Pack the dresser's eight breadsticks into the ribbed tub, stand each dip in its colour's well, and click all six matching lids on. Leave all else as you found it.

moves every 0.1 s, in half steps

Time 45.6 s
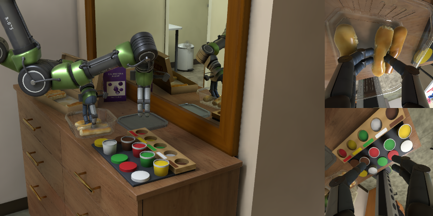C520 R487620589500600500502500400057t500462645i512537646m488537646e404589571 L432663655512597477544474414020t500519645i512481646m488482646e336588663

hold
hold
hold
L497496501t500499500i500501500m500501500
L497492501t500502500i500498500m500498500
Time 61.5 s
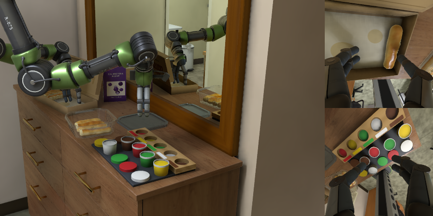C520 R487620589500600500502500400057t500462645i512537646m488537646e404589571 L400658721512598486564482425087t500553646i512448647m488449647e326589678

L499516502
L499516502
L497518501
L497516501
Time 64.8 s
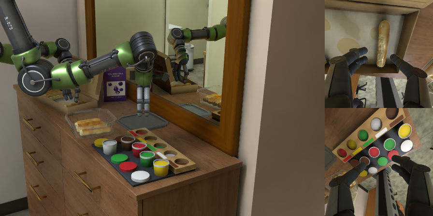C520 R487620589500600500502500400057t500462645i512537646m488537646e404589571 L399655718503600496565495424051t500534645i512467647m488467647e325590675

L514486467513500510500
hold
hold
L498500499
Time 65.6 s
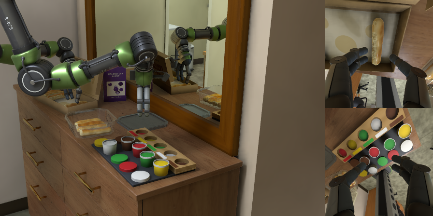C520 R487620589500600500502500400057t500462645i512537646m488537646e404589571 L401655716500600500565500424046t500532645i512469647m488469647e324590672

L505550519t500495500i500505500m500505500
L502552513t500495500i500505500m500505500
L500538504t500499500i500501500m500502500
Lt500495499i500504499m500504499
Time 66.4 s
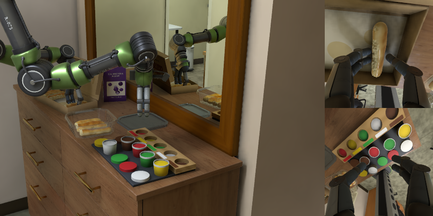C520 R487620589500600500502500400057t500462645i512537646m488537646e404589571 L402663718500600500566500425031t500524645i512476646m488476646e327589675

L496500500t500494501i500507501m500507501
L495500497t500500501i500500501m500500501
Lt500500501i500501500m500501500
Lt500495500i500505500m500505500
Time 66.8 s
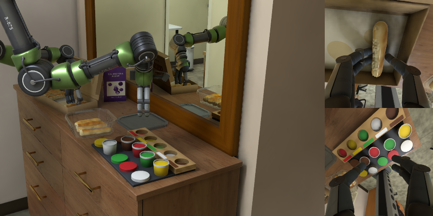C520 R487620589500600500502500400057t500462645i512537646m488537646e404589571 L402663718500600500566500425026t500522646i512478646m488479647e327589675

L497498498t500495500i500505500m500505500
Lt500495500i500505500m500505500
Lt500498500i500501500m500502500
Lt500497499i500502499m500503499
Lt500497499i500503499
hold
L497496498t500497499
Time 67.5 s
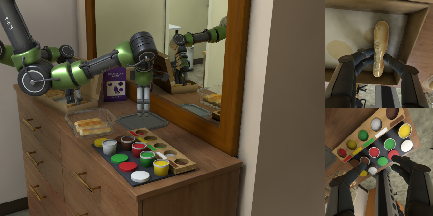C520 R487620589500600500502500400057t500462645i512537646m488537646e404589571 L402663718500600500566500425018t500517646i512482646m488483647e327589674

L495480497
L495462493
L495442481500502500500
L499428465502506501500
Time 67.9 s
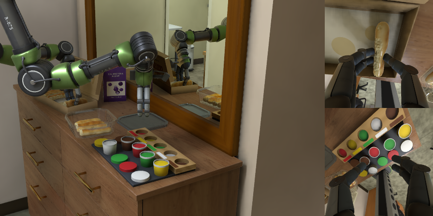C520 R487620589500600500502500400057t500462645i512537646m488537646e404589571 L401657716500600500566500425017t500517645i512483646m488483647e325590673

L507422438503510502500
L518424414503514504500
L537440397502516505500
L553458390502518505500
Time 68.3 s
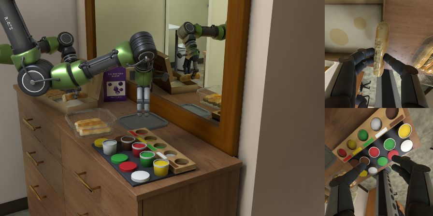C520 R487620589500600500502500400057t500462645i512537646m488537646e404589571 L405646702498600502560503420017t500517645i512483646m488483646e323591668

L567474389502518505500
L572482387503518504500
L572486387503518502500
L573486385504518500500
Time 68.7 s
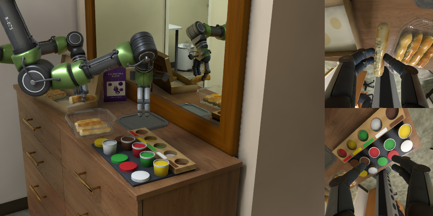C520 R487620589500600500502500400057t500462645i512537646m488537646e404589571 L418643684496600505551507414016t500517645i512483646m488483646e329590666

L569486385504518500500
L565486388504516500500
L556488401503514499500
L545488420503512499500
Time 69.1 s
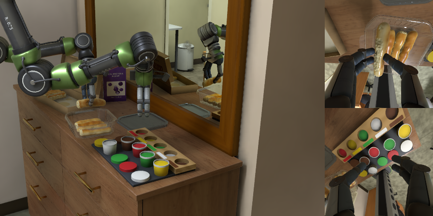C520 R487620589500600500502500400057t500462645i512537646m488537646e404589571 L429641666496600508543509410016t500517645i512483646m488483646e337588663

L526492450
hold
hold
hold
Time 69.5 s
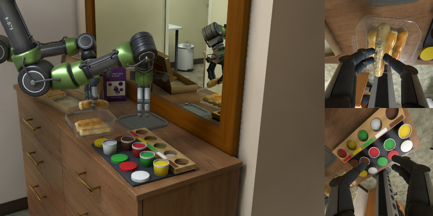C520 R487620589500600500502500400057t500462645i512537646m488537646e404589571 L431640662496600509541510409016t500517645i512483646m488483646e341587661

L497498501
hold
hold
L485516515508500502500
L471536527515500506500
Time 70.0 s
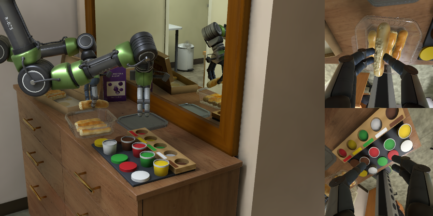C520 R487620589500600500502500400057t500462645i512537646m488537646e404589571 L431640662496599509541510409016t500517645i512483646m488483646e340587661

L461560538519502506500
L461570538519502506500
L470568529
L482556520508500502500
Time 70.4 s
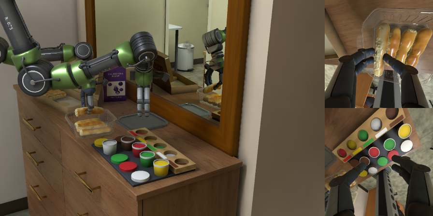C520 R487620589500600500502500400057t500462645i512537646m488537646e404589571 L425651668492598519540521411016t500516645i512483646m488483646e337588661

L491534509
hold
L497504501500500500500
Li500501500
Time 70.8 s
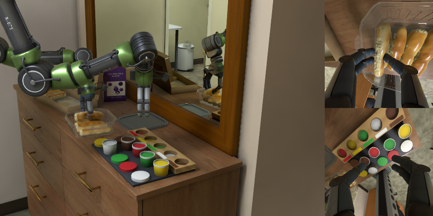C520 R487620589500600500502500400057t500462645i512537646m488537646e404589571 L425656669491597521540522411016t500516645i512483646m488483646e337588661

hold
hold
L498494499t500499500m500501500
L498492499t500503500i500497500m500497500
L498488499t500508500i500493500m500493500
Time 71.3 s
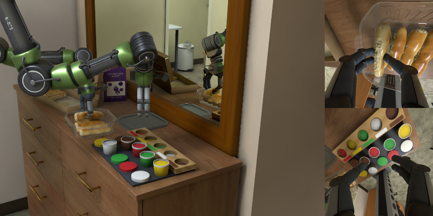C520 R487620589500600500502500400057t500462645i512537646m488537646e404589571 L425655669491597521540522411018t500517645i512482647m488483646e337588661

L497482498t500509500i500493500m500492500
L495470502
L491458509498498499500i500497500
L475456536494496499500
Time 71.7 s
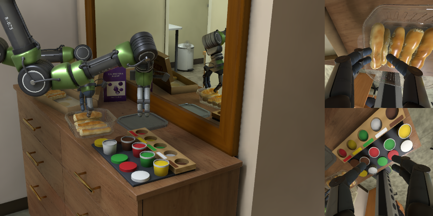C520 R487620589500600500502500400057t500462645i512537646m488537646e404589571 L424651669491598520540522411033t500526645i512476647m488475647e336588661

L457462568488492498500
L439472597485490498500
L431478611485488498500
L424484616488488498500
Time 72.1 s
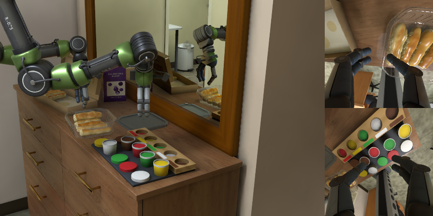C520 R487620589500600500502500400057t500462645i512537646m488537646e404589571 L416646682492599513544515412034t500526645i512475647m488475647e331590664

L424488616489486499500
L420494614492486498500
L420498614494488499500
L419500613495488497500
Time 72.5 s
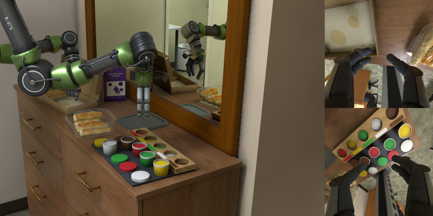C520 R487620589500600500502500400057t500462645i512537646m488537646e404589571 L404645701493600506551509415034t500526645i512475647m488475647e325591668

L415500611495488497500
R497498501 L413500610495486497500
L413500610496486495500
L412500609497488496500
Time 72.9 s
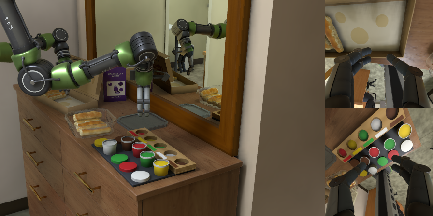C520 R487620589500600500502500400057t500462645i512537646m488537646e404589571 L390645719495600502558505418034t500526645i512475647m488475647e321591671

L411500606498488495500
L410498603498488495500
L412498600498488495500
L423498588498488495500
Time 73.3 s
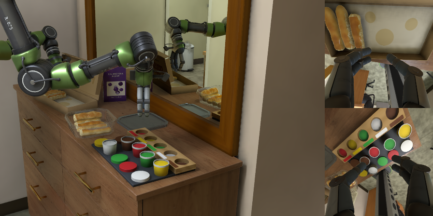C520 R487620589500600500502500400057t500462645i512537646m488537646e404589571 L376645736498600500563501423034t500526645i512475647m488475647e319590677

L438498571500490496500
L458498543
hold
hold
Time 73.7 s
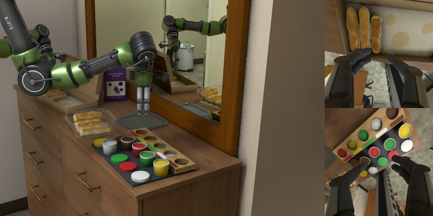C520 R487620590500600500502500400057t500462645i512537646m488537646e404589571 L367645746501600500567500425034t500526645i512475647m488475647e318589681

hold
L499500497500500500500
L498500499
hold
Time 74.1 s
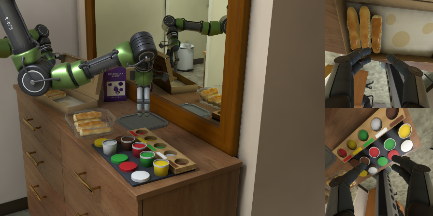C520 R487620589500600500502500400057t500462645i512537646m488537646e404589571 L367645745500600500567500425034t500526645i512475647m488475647e318589681

L503508502502500501500t500508500i500492500m500491500
L513526505506498506500t500513500i500488500m500487500
L526548510510494510500t500511500i500489500
L535568515516492516500
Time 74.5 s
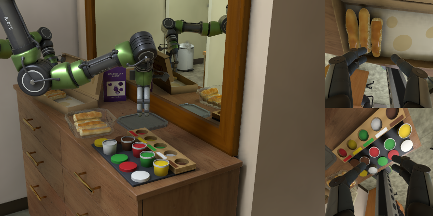C520 R487620590500600500502500400057t500462645i512537646m488537646e404589571 L370650747497600503568505427057t500538646i512464647m488464647e319589681

L535572515516492516500
L527566513514494512500
L517554507
L505546503
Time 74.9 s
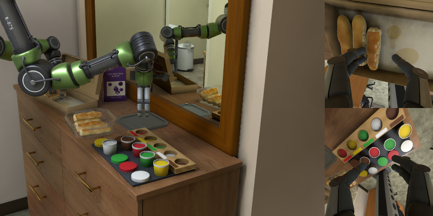C520 R487620590500600500502500400057t500462645i512537646m488537646e404589571 L374661749489599510570514430059t500539646i512463647m488462647e323588683

L502532501
L498520499
hold
hold
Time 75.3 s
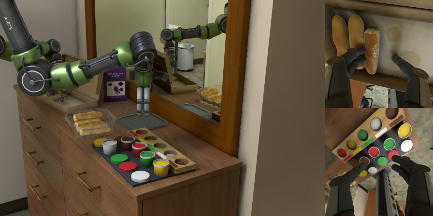C520 R487620589500600500502500400057t500462645i512537646m488537646e404589571 L375663749489599510570515430059t500538645i512462646m488462646e324587684

hold
L501506494506500506500t500496500i500504500m500504500
L506504490514500512500t500495500i500505500m500505500
L507504488516500516500i500505500
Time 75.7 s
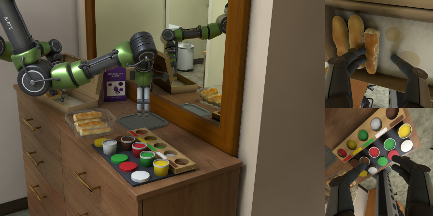C520 R487620589500600500502500400057t500462645i512537646m488537646e404589571 L376663748486598514569520430053t500535645i512464646m488465646e324588683

L506506490514500512500t500495500i500505500m500505500
L501506494509500509500t500496501i500505500m500505500
L499508497506500506500t500497501i500505500m500505500
L497508498504500505500i500505500m500505500
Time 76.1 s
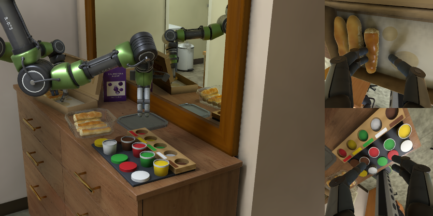C520 R487620589500600500502500400057t500462645i512537646m488537646e404589571 L377663747481596519568527431044t500530645i512468647m488469646e324588681

L496508500t500498500i500502500m500502500
Lt500495499i500505499m500504499
Lt500491499i500507499m500506499
Lt500492499m500507499
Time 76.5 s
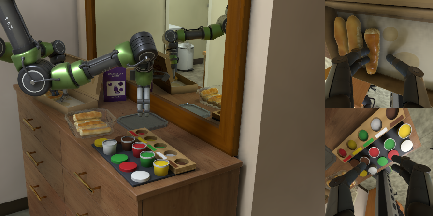C520 R487620589500600500502500400057t500462645i512537646m488537646e404589571 L377663748480596520567528432034t500523644i512472646m488473646e324588681

Lt500504502i500501501m500500501
Lt500509502
Lt500510502m500498501
Lt500510502
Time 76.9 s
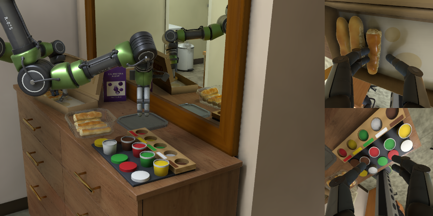C520 R487620589500600500502500400057t500462645i512537646m488537646e404589571 L376663748480596520568528432036t500525644i512471647m488472647e324588681

Lt500510502
Lt500510502
Lt500510502i500501499
Lt500511502
L490504501498500499500t500501500i500503499m500503499
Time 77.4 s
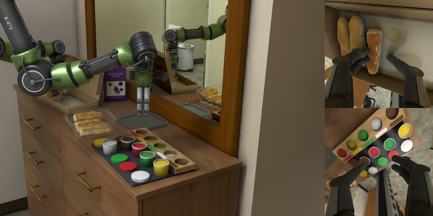C520 R487620589500600500502500400057t500462645i512537646m488537646e404589571 L376663748480596520568528432038t500527645i512472647m488471647e324588681

L480502512494500494500t500496499i500505499m500505499
L474500518486500488500t500492498i500508498m500507498
L477500517478500478500t500492499i500506499m500506499
L485500510474500476500t500504502i500498501m500498501
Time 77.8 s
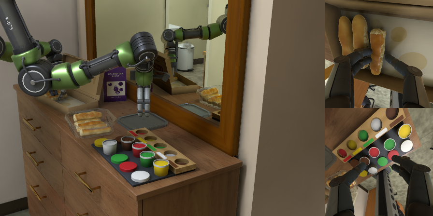C520 R487620589500600500502500400057t500462645i512537646m488537646e404589571 L374663750486598514569520430026t500521643i512478645m488478645e323588683

L491504504
L496504500490500490500i500495502m500495501
Lt500502500i500496502m500496501
L498502499498500499500
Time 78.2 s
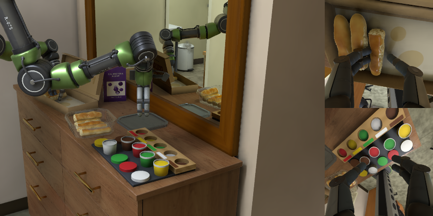C520 R487620589500600500502500400057t500462645i512537646m488537646e404589571 L373663750494600506570508429036t500527646i512474647m488474646e323587686

Li500497501
hold
hold
L492504502497498496500t500495500i500505500m500505500
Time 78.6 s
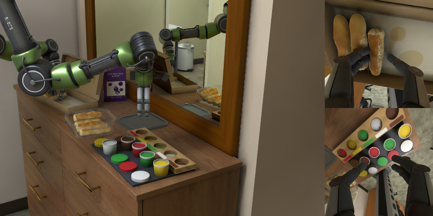C520 R487620589500600500502500400057t500462645i512537646m488537646e404589571 L373663750494600506570509429036t500527645i512473647m488474647e323587686

L490504506496496495500i500506500
Lt500495500i500506500m500505500
L494502503t500495500i500505500m500505500
L496502500498498499500t500495500i500504500m500505500
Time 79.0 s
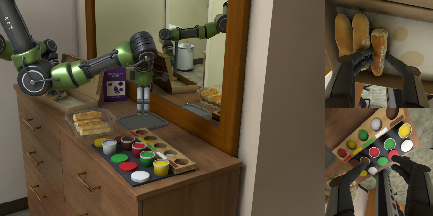C520 R487620589500600500502500400057t500462645i512537646m488537646e404589571 L372663751496600504571506430024t500521645i512481646m488480646e322587687

Lt500498500i500502500m500501500
Lt500498500i500502500m500501500
Lt500498499i500502500m500502500
hold
Lt500498499
L497492498
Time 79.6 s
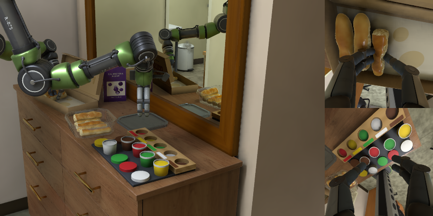C520 R487620589500600500502500400057t500462645i512537646m488537646e404589571 L372663751496600504572506431019t500519645i512483646m488483647e322587687

L496474495
L499452486498502499500
L505430471497506496500t500498500
L521420450494510494500
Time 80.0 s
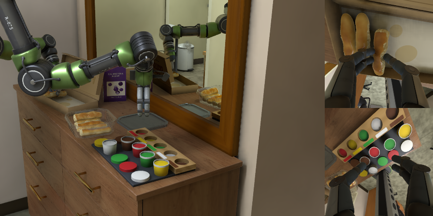C520 R487620590500600500502500400057t500462645i512537646m488537646e404589571 L373656748497600503571504429018t500518645i512483647m488483647e321588684

L537414429492512493500
L556424412490514494500i500502499
L569438401489514496500m500502499
L576460393489514496500
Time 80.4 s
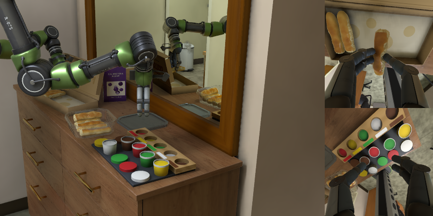C520 R487620589500600500502500400057t500462645i512537646m488537646e404589571 L382644734500600498565499424017t500518645i512484646m488483647e321589678

L579476388489512499500
L581488385490512497500
L579492384492512498500
L577496383492512498500
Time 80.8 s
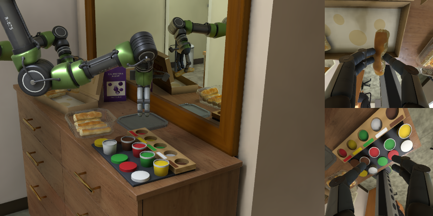C520 R487620590500600500502500400057t500462645i512537646m488537646e404589571 L396642716501600493560494420017t500518645i512484646m488483646e323590674

L575498382494512499500
L575500382497510498500
L575500382497510498500
L574500381497510496500
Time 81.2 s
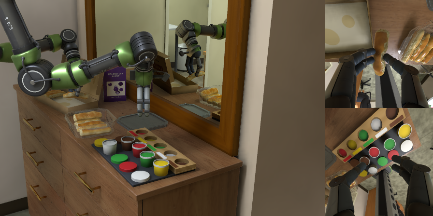C520 R487620589500600500502500400057t500462645i512537646m488537646e404589571 L409642696500600491555493416017t500518645i512484646m488483646e326590670

L574500381497512496500
L572498380497512496500
L570496379498512495500
L570492379498510495500
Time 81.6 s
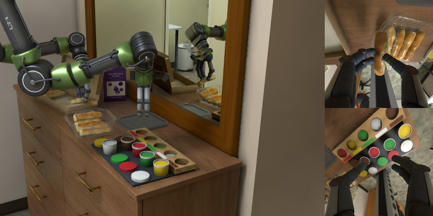C520 R487620589500600500502500400057t500462645i512537646m488537646e404589571 L422642677501600491548491413017t500518645i512484646m488483646e331589667

L568492378499510493500
L561490387498510495500
L552490403498510495500
L534492432
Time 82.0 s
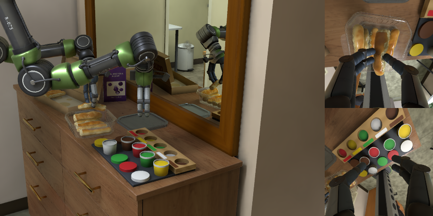C520 R487620589500600500502500400057t500462645i512537646m488537646e404589571 L433640659503599491543490410017t500518645i512484646m488483646e337588663

L519494462
hold
hold
hold
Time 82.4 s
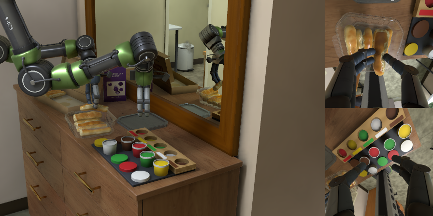C520 R487620589500600500502500400057t500462645i512537646m488537646e404589571 L434640655504599490542489410017t500518645i512484646m488483646e339587662

L497498501501500498500
hold
hold
hold
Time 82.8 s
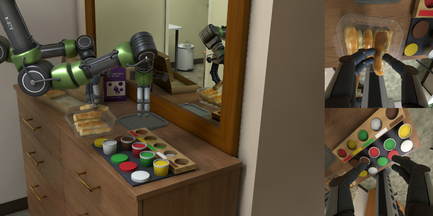C520 R487620589500600500502500400057t500462645i512537646m488537646e404589571 L435640655504599491542490410017t500518645i512484646m488483646e339587662

L498516483491502495500
L500536468482502492500
L501562453476502489500
L504572452478502490500
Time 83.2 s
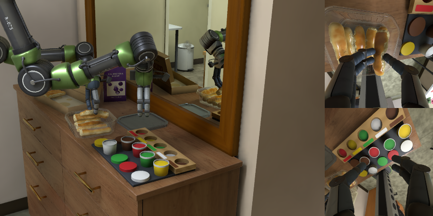C520 R487620589500600500502500400057t500462645i512537646m488537646e404589571 L435646650508598482541480411017t500518645i512484646m488483646e338588662

L504570463484502491500
L504556477
L501536489
hold
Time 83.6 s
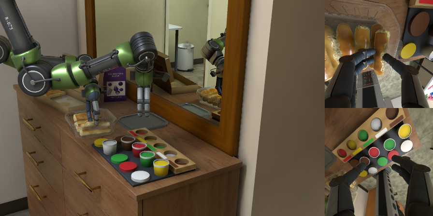C520 R487620589500600500502500400057t500462645i512537646m488537646e404589571 L436656646511597477539474412017t500518645i512484646m488483646e339587661

hold
hold
L496496500i500501500m500501500
L497492501t500501499i500499500m500499500
L496484503t500505500i500494500m500495500
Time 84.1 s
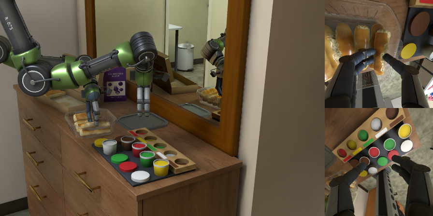C520 R487620589500600500502500400057t500462645i512537646m488537646e404589571 L436655646511597477539474412018t500519645i512483646m488483646e339587661

L495476504t500508500i500492500m500492500
L490466513500498500500i500493500
L483458527502498501500
L463456557503494502500
